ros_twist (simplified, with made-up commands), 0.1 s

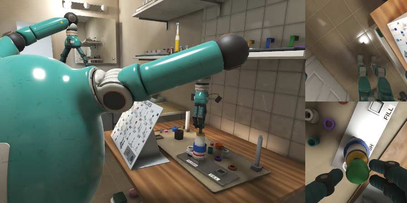R 339 -502 195, -1 -2 -100, -95 33 0, 34, tips 0 -26 145, 12 25 146, -12 25 147. L 492 193 442, 0 0 -100, 0 -100 0, 126, tips 0 75 145, 12 -74 147, -12 -74 147. Base. Camera -503 -444 463, 96 18 -21, 19 -98 1

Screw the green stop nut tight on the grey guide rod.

right_twist: {linear: {x: 0.000, y: 0.000, z: 0.000}, angular: {x: 0.00, y: 0.00, z: 0.00}}
right_gripper: {position: 0.034}
right_thumb: {thumb_x: 0.000, thumb_y: 0.000, thumb_z: 0.000}
right_index: {index_x: 0.000, index_y: 0.000, index_z: 0.000}
right_middle: {middle_x: 0.000, middle_y: 0.000, middle_z: 0.000}
left_twist: {linear: {x: 0.000, y: 0.000, z: 0.000}, angular: {x: 0.00, y: 0.00, z: 0.00}}
left_gripper: {position: 0.126}
left_thumb: {thumb_x: 0.000, thumb_y: 0.000, thumb_z: 0.000}
left_index: {index_x: 0.000, index_y: 0.000, index_z: 0.000}
left_middle: {middle_x: 0.000, middle_y: 0.000, middle_z: 0.000}
cmd_vel: {linear: {x: 0.000, y: 0.000}, angular: {z: 0.00}}
